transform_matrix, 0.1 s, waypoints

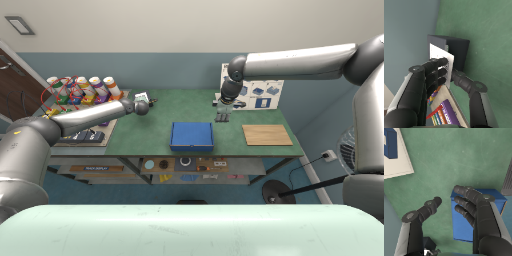R 590 -154 147, 20 0 -98, -98 1 -20, 25, tips 0 -22 145, 23 20 146, 0 20 146, -23 20 146. L 760 328 81, 76 32 -57, -52 -23 -82, 2, tips 0 10 144, 23 -10 147, 0 -10 147, -23 -10 147. Base. Head 0 54. Camera 129 1 680, 58 0 -82, 0 -100 0
right matrix: -0.007 -0.979 0.203 0.590 -1.000 0.007 0.000 -0.154 -0.001 -0.203 -0.979 0.147; gripper: 0.025; thumb: 0.000 -0.022 0.145; index: 0.023 0.020 0.146; middle: 0.000 0.020 0.146; ring: -0.023 0.020 0.146
left matrix: 0.392 -0.518 0.760 0.760 -0.920 -0.234 0.315 0.328 0.015 -0.822 -0.569 0.081; gripper: 0.002; thumb: 0.000 0.010 0.144; index: 0.023 -0.010 0.147; middle: 0.000 -0.010 0.147; ring: -0.023 -0.010 0.147
base: 0.000 0.000 0.000
head: -0.001 0.949

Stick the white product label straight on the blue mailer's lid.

right matrix: -0.007 -0.979 0.203 0.590 -1.000 0.007 0.000 -0.153 -0.001 -0.203 -0.979 0.147; thumb: 0.000 -0.022 0.144; index: 0.023 0.019 0.147; middle: 0.000 0.019 0.146; ring: -0.023 0.021 0.146
left matrix: 0.391 -0.525 0.756 0.760 -0.920 -0.236 0.312 0.328 0.014 -0.818 -0.575 0.080; gripper: 0.005; thumb: 0.000 0.012 0.144; index: 0.023 -0.012 0.147; middle: 0.000 -0.013 0.147; ring: -0.023 -0.013 0.147
base: 0.000 -0.001 0.000
head: -0.005 0.945
